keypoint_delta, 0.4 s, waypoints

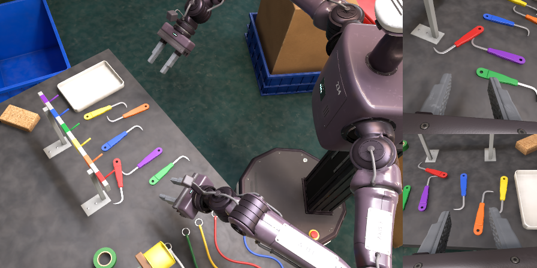R -76 892 752, -57 57 -59, -71 0 70, 47. L -22 957 362, -66 63 40, 51 -2 86, 46. Camera 1088, 6 87 49, 100 -7 0

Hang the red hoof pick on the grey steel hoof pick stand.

R501498510500500500500500500 L385588544494488506491486507
